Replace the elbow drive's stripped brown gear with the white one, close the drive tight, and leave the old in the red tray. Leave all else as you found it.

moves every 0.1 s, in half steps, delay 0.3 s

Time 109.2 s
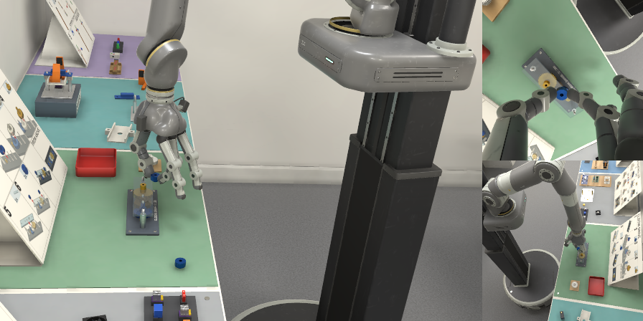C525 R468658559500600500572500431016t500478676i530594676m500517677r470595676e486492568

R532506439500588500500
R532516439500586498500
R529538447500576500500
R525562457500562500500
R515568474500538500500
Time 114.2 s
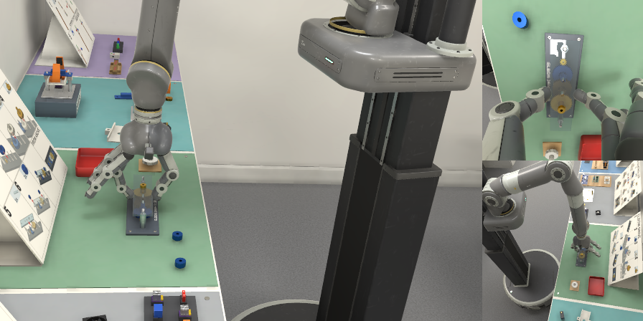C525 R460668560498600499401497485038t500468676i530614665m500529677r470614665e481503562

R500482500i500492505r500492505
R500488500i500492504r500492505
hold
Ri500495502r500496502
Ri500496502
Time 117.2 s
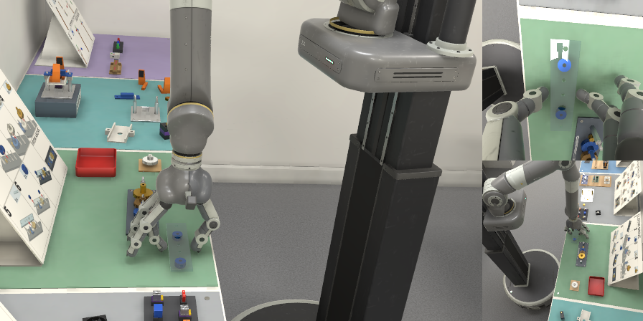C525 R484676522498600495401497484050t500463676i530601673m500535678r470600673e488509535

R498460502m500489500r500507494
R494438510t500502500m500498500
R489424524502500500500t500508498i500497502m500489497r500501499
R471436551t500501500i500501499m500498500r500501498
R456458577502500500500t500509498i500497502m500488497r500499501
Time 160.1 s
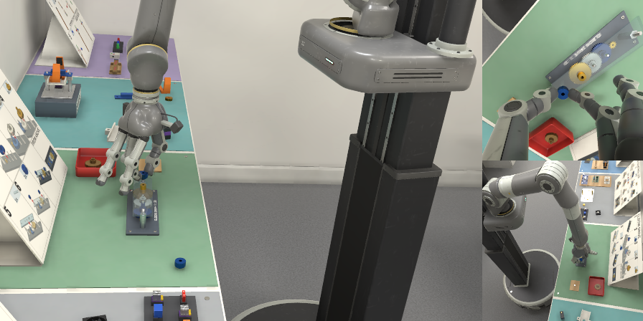C525 R457665578500600499434499425016t500480676i530595676m500519677r470606671e481500582

R500502502500612500500
R500500500500612500500
R500500500500612500500e499502466
R500502502500610500500
R500500500500610500500
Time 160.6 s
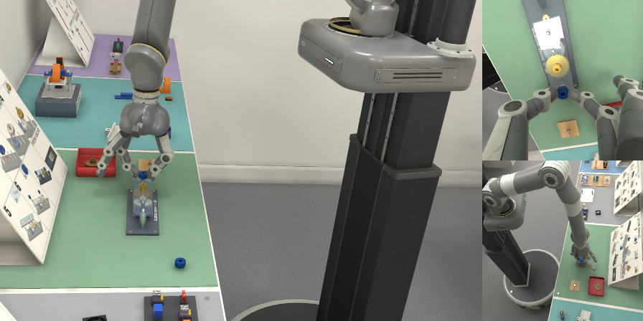C525 R457665578500600500406500535016t500480676i530595676m500519677r470606671e481500573

R502500500500612500500
R502502500500612500500
R500500500500612500500
R500500500500610500500
R500500500500610500500
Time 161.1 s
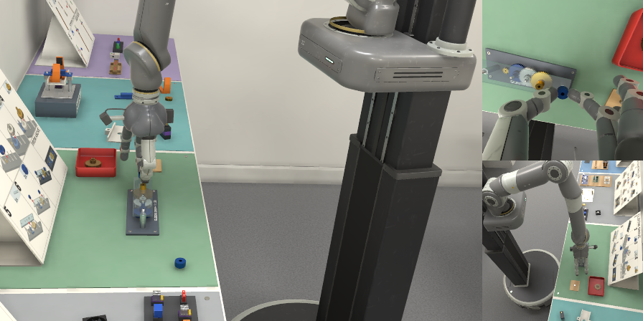C525 R457665578500600500489500599016t500480676i530595676m500518677r470606671e482502562

R500500500502612500500
R500500500502610500500
R500500500500606500500
R500500500500604500500
R500500502500604500500
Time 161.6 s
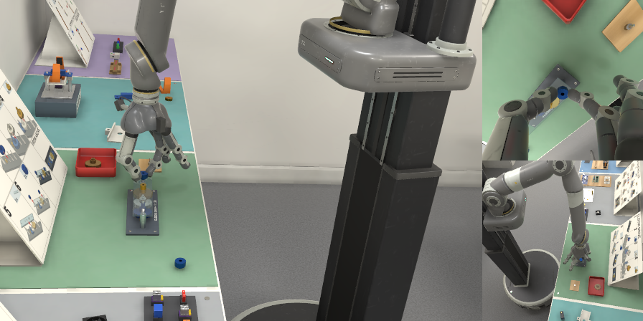C525 R457665578500600500577500564016t500480676i530595676m500518677r470606671e483505548

R500500500500594500500
R500500500500574500500
R500500500502548500500
R500500500502520500500
hold
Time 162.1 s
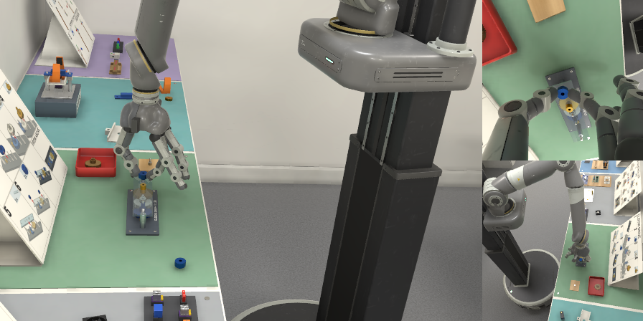C525 R457665578500600499595500469016t500480676i530595676m500519677r470606671e486512536

hold
R500500500500500500500t500506498m500491497
Rt500501500m500499500r500501500
Rt500499500m500501500
Rt500497500m500502500
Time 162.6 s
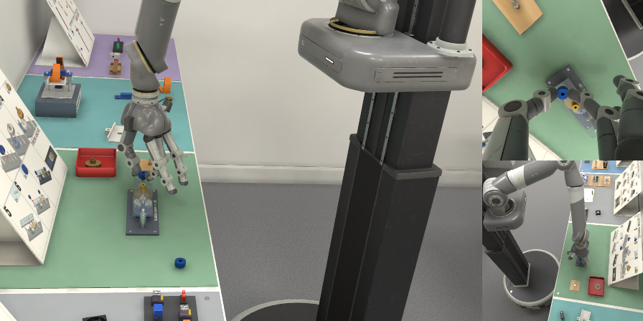C525 R457665578500600500586500449016t500480676i530595676m500519677r470606671e487513533

Rt500496500m500503500r500501500
Rm500503500
Rt500497500
Ri500514492r500508494
Rt500498500i500517491m500501500r500511492
Ri500517490r500514489
Ri500515490r500511491
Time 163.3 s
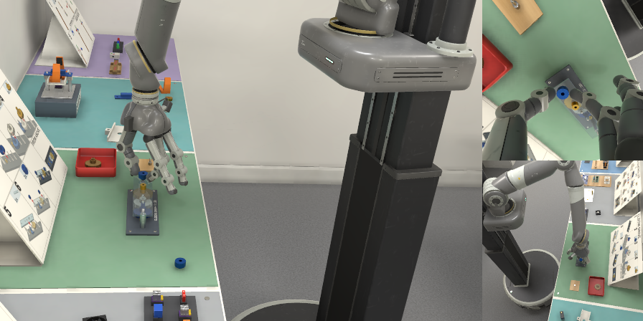C525 R457665578500600500586500449025t500475676i530595676m500523678r470607671e487513533

Ri500514490r500508494
R500498502500488500500
R502496502500466500500i500506495r500502498
R502496500500442500500
R500496500500418500500r500502498
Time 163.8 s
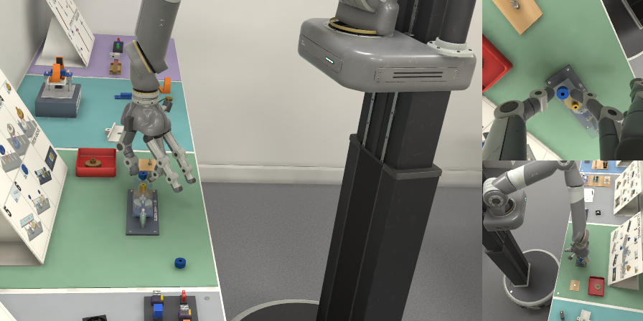C525 R457665578500600500587500450028t500473676i530620661m500524678r470624658e487513533

R500498500500402500500i500501499r500504496
R500500502498396500500
R500500502498394500500
R500500500500390500500
R500498500500388500500r500503497
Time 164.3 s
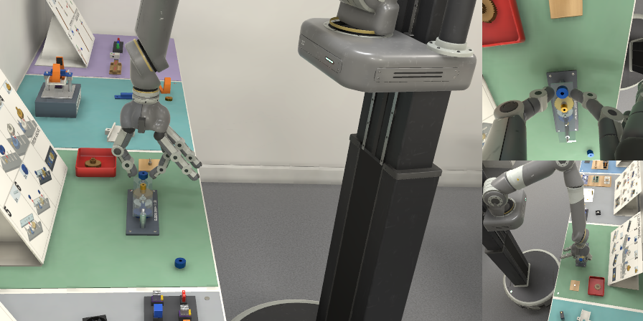C525 R457665578500600500598500521028t500473676i530624657m500524678r470622659e485508543

R500498500500388500500
R500498500500390500500
R500498500500390500500r500503497
R500498500500388500500
R500500500500390498500
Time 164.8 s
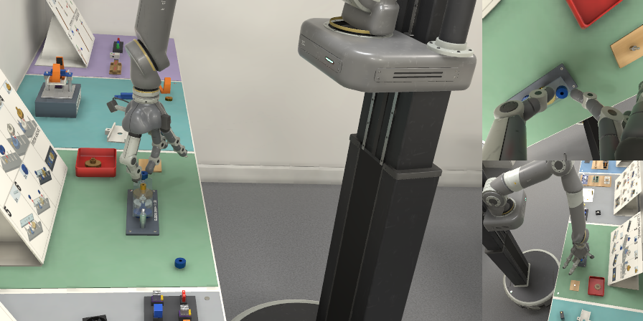C525 R457664578500600500538500593028t500473676i530624657m500524678r470622660e483503554

R500502500500390498500
R500502500498390500500r500503497
R500500500498390500500
R500500502500390500500
R500500500500390500500r500503497
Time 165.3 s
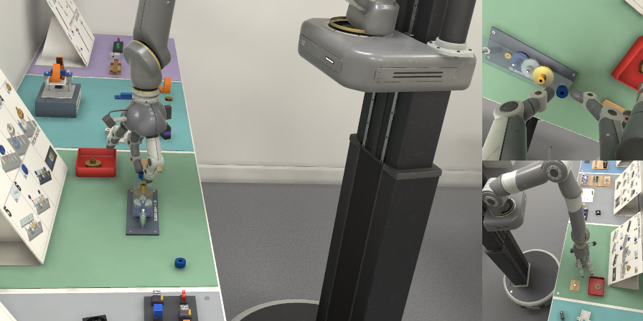C525 R457664578500600501435499576028t500473676i530625657m500524678r470621661e482500567

R500500500500390500500
R500500500500390500500r500503497
R500500500500390500500r500506495
R500500500500390500500
R500500500500390500500
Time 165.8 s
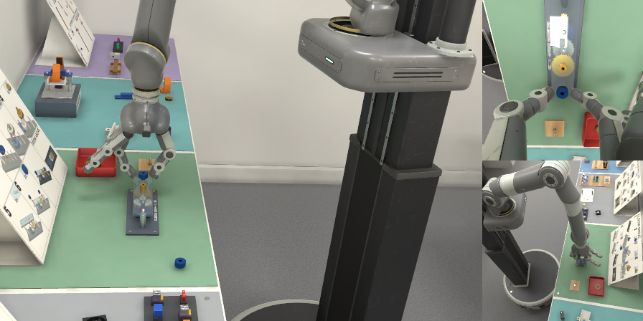C525 R457665578499600500403499477028t500473676i530625657m500524678r470619662e481500576

R500502500502390500500t500502500m500499500
R502502500502390500500t500505498i500498502m500494498r500500499
R502502500500394500500t500505500i500501500m500496500r500501499
R502502500500416498500t500505500m500496501r500501499
R500500498500444500500t500504500m500501501
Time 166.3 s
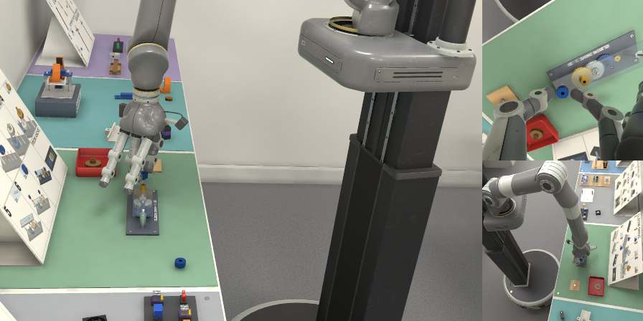C525 R457665578500600500475500403027t500473676i530625657m500524678r470624658e481500583

R500500498500474500500t500502499i500499500m500498499
R500500498500502500500t500505497i500497502m500491496r500496504
R500500498500530500500t500510496i500494505m500485494r500493506
R500500498500554500500t500511496i500493506m500484494r500493506
R500498498500582500500i500494505r500492506
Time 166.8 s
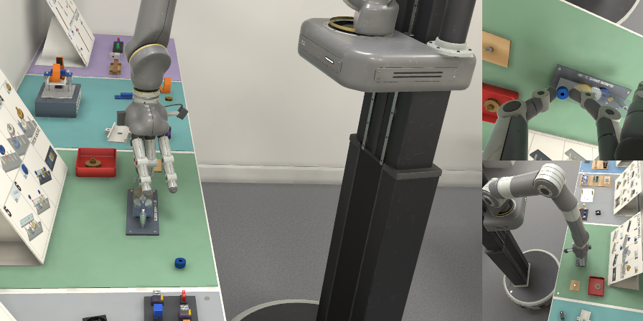C525 R457665578500600500543500410020t500478676i530624658m500521678r470625657e482501588

R498498500500604500500t500511496i500495504r500492506
R498500500500612500500i500495503r500492506
R498500500500612500500r500492505
R498498500500610500500i500498501r500492505
R498498502500610500500r500492505
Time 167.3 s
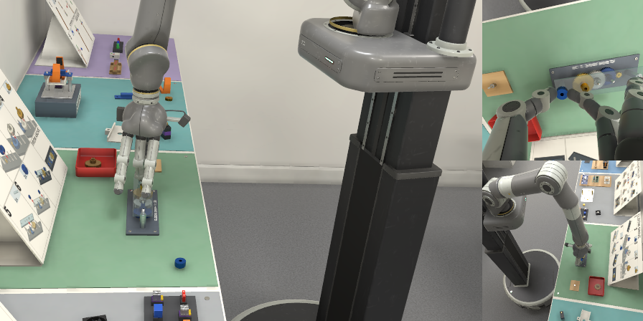C525 R457665578500600500471500404016t500478675i530612668m500518677r470614666e481500582

R498500502500610500500r500492505
R498500502500610500500
R498498502500610500500
R498498502500610500500
R500500504500610500500
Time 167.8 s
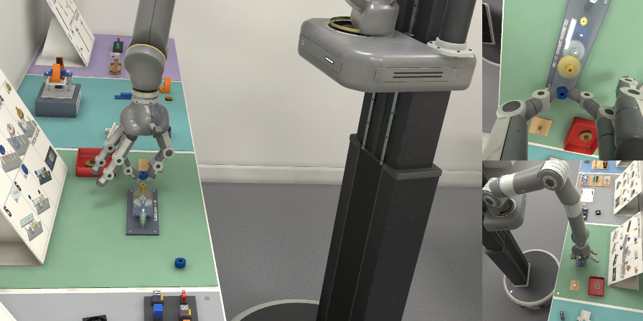C525 R457665578500600500404500471016t500478675i530603673m500518677r470603673e481500577

R500500504502612500500
R500498504502612500500
R502500504500610500500
R502500504500610500500
R502498502500610500500
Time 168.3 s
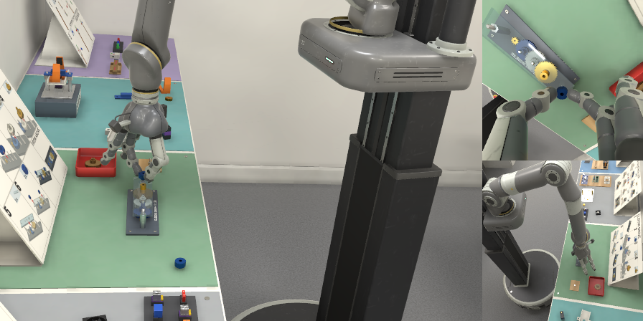C525 R457665578500600500431500572016t500478675i530603673m500518677r470600675e481501569

R504500502502610500500
R504500502502610500500
R504500502502610500500
R504500500500610500500
R504498500500608500500
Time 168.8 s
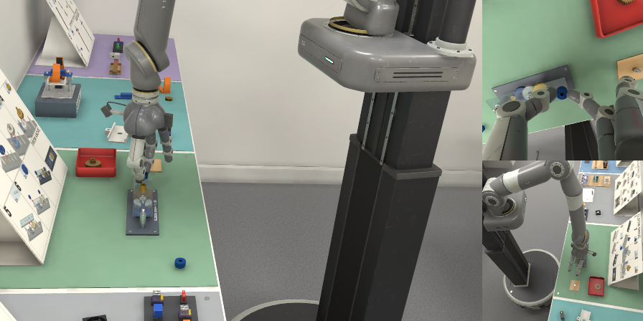C525 R457665578500600500532500595016t500478675i530603673m500517677r470600675e482503557

R502500500502606500500
R502500498502602500500
R502498498500600500500t500510497m500489496
R502500498500584500500t500504499i500502499m500495499
R502500498500564500500t500499500i500501500m500501500
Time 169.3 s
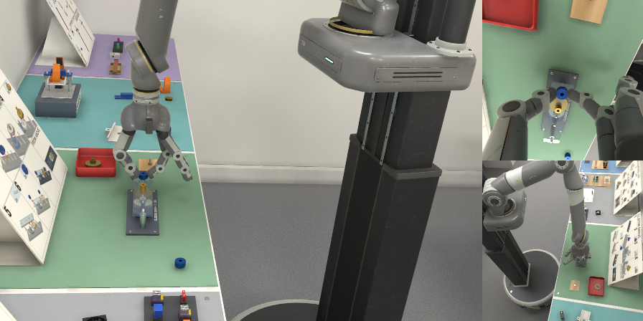C525 R457665578500600500600500508016t500478675i530603673m500517677r470600675e485510539

R502498498500538500500t500498500m500502500
Rt500497500m500503500
Ri500499500
Ri500502499m500502500r500503498
R500500500500498500500i500503498
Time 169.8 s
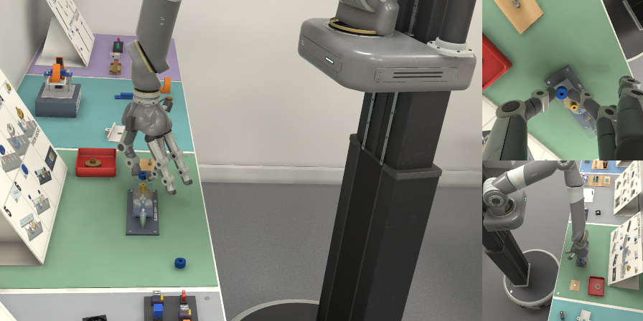C525 R457665578500600500586500449021t500476676i530603673m500519677r470600675e487513533

R498498502500480500500
R498496502500456500500m500501500
R498496502500430500500i500507495m500501500r500507496
R500498502500410500500i500511493m500502501r500514491
R500498502500398500500t500499500i500518487r500515489
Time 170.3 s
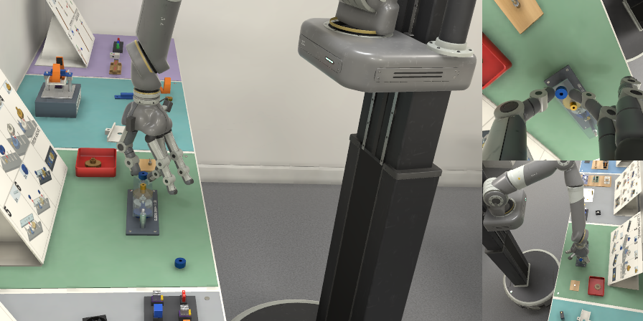C525 R457665578500600500589500455024t500474676i530604673m500521677r470602673e487512534

R500498500500394500500i500514490m500502501r500513490
R500500500500392500500i500508494r500510492
R500500500500392500500i500505496m500501500
R500500500500390500500i500505495r500504497
R500498500500388500500i500505495e494478562
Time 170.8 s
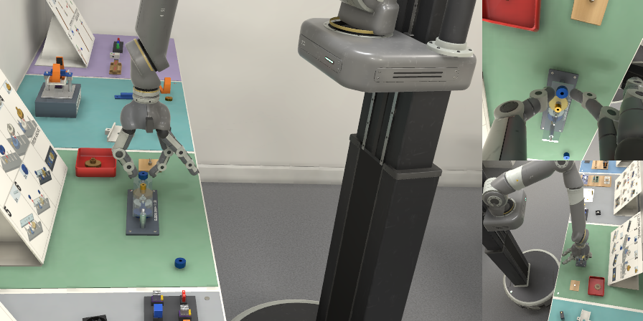C525 R457664578500600500587500548027t500474676i530616665m500523678r470619662e484506546

R500498500500388498500i500506495r500501499
R500498500498390498500
R498500500498390500500
R500500502500388500500r500502498
R500500500500388500500
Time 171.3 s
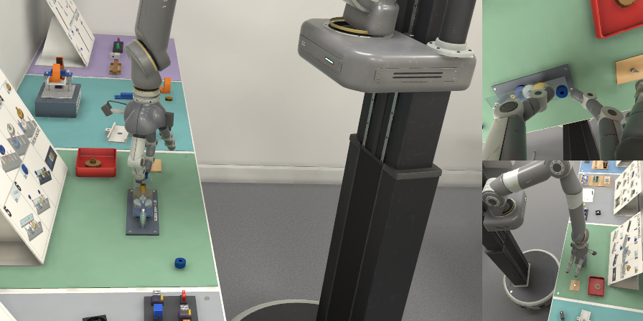C525 R457664578500600501508499600028t500473676i530622659m500524678r470625657e483502558

R500500498500390500500
R500500500500390500500
R500500500500390498500
R500500500500390498500
R500500500500390500500
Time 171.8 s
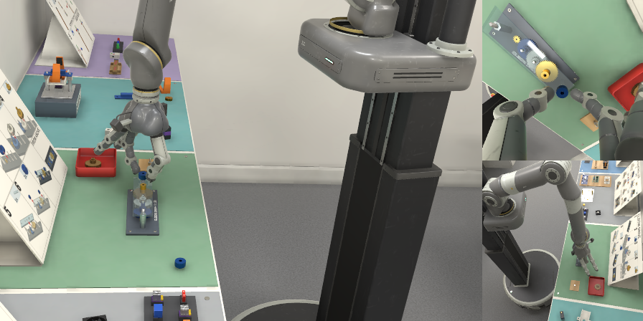C525 R457664578500600501415499553028t500473676i530625657m500524678r470623659e482500570

R502500500500390500500
R502500500500390500500
R500500500500390500500
R500502500500390498500
R500504502500390498500t500502499m500496499r500502498
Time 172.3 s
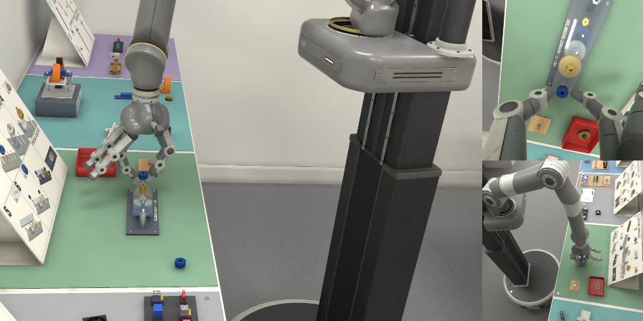C525 R457664578500600500414500449028t500473676i530625657m500524678r470623659e482499578

R500504502500390500500t500506498i500497502m500491497r500499500
R500502498500404500500t500505500i500500499m500495500r500502498
R502502496500426500500i500501499m500500501
R502500500500456500500t500498501m500502501
Rt500502499i500499501m500495498r500503497
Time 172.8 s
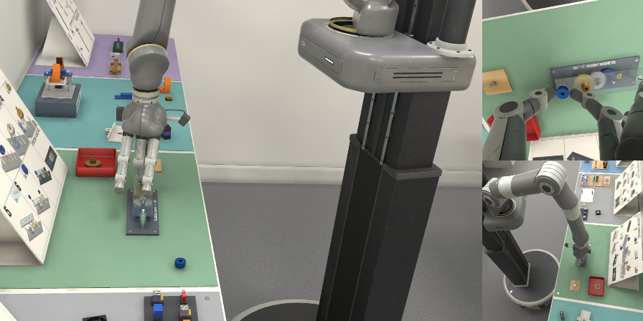C525 R457665578500600500506500400023t500475675i530624658m500521677r470622660e482500586

R500500498500514500500t500507497i500493506m500488495r500499501
R500500498500538500500t500510496i500493506m500483493r500494505
R500500498500566500500i500492506m500486494r500492506
R498500500500594500500t500510497i500492506m500486495r500492506
R498500500500608500500i500492506r500493505
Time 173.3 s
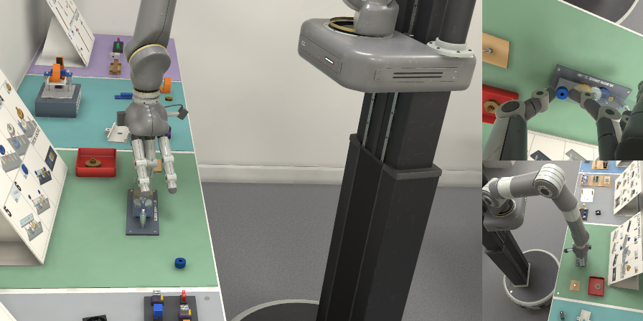C525 R457665578500600500534500406018t500477675i530621660m500518677r470619662e482501587

R498498500500610500500i500492505r500493505
R498498502500610500500i500492505r500494504
R498500502500612500500i500492505
R498500502500612500500t500510497i500492505m500485495r500499500
R498500502500610500500i500492505r500499500
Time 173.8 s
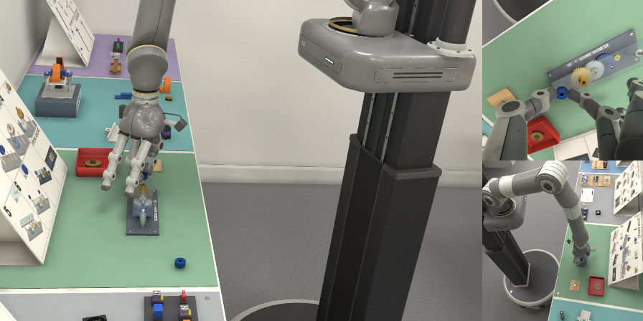C525 R457665578500600500444500417016t500478675i530610668m500517677r470609670e481500581

R498500502500610500500i500492504r500498501
R500500502500610500500t500511496r500495503
R500500502500610500500
R500500502500610500500i500497501m500486495
R502500502502610500500
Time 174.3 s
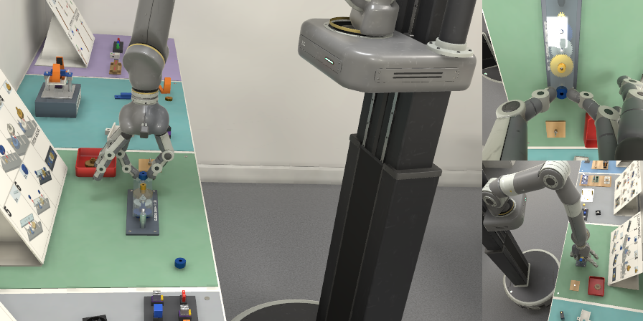C525 R456665578500600500400500502016t500478675i530599674m500517677r470605672e481500576

R502500502502610500500
R502500502500610500500e503506456
R502500502500610500500
R502500502500610500500
R502500500502610500500
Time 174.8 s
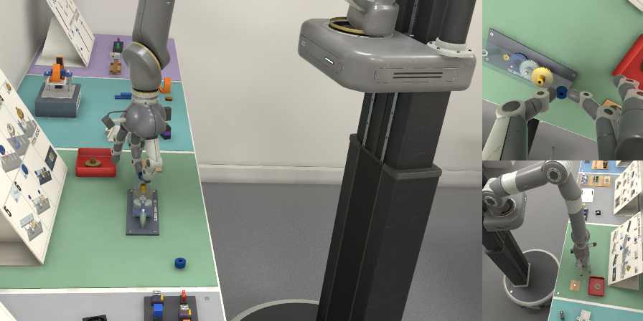C525 R457665579500600500455500589016t500478675i530594676m500517677r470601674e481501567

R502500500502610500500
R502500500502610500500
R502500500500610500500
R502500500500608500500e507520458
R502500498502604500500
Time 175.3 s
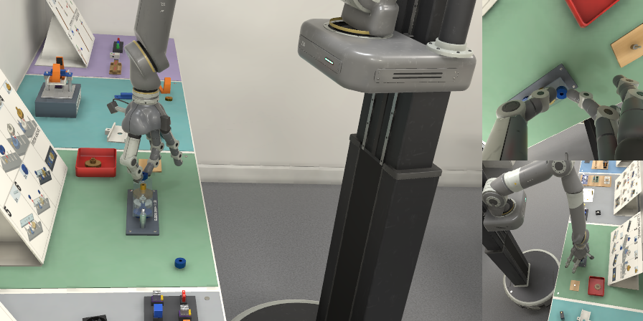C525 R457665579500600500558500581016t500478675i530594676m500517677r470601674e483505551

R502500498502602500500
R500500498500596500500t500507498m500491497
R500500500500578500500t500502499m500498499
R500500500500554500500t500499500m500501500
R500500500500526500500t500497500m500502500
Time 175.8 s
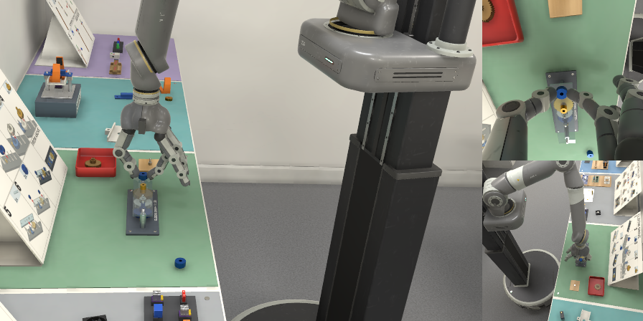C525 R457665578500600500598500481016t500478675i530594676m500517677r470601674e486512536

Rt500496500m500503500
hold
Rt500499500
R500500500500492500500i500514493m500503500r500511493
R500498500500470500500i500517491m500503500r500517489
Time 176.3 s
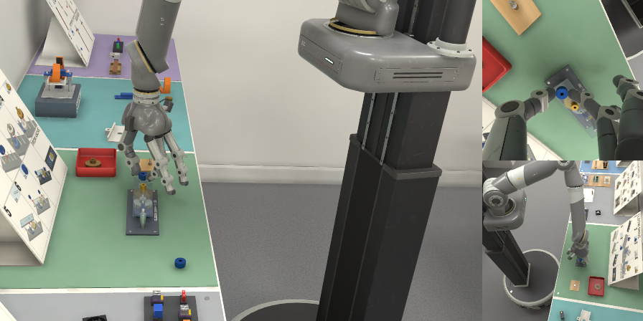C525 R457665578500600500586500449022t500475676i530594676m500520678r470601674e487513533

R498494500500446500500t500499500i500517490r500518487
R498496502500422500500i500516489r500512491
R500498502500404500500i500514490
R500500502500396500500i500511492r500509492
R500500500500394500500i500506495r500508493
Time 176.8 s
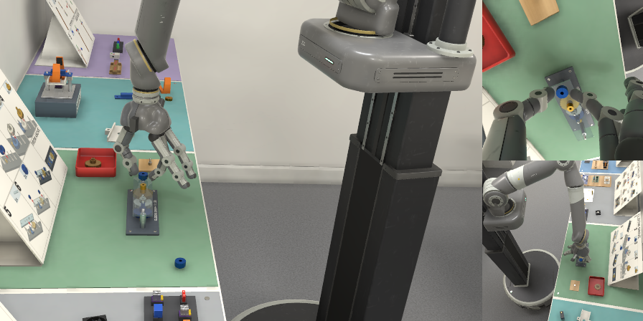C525 R457665578500600500599500487027t500473676i530613666m500524678r470617664e486511537

R500500500500392500500r500505496
R500498500500390500500r500504497
R500498502498390500500i500502498r500501499
R500496502498390500500
R500498500500390500500
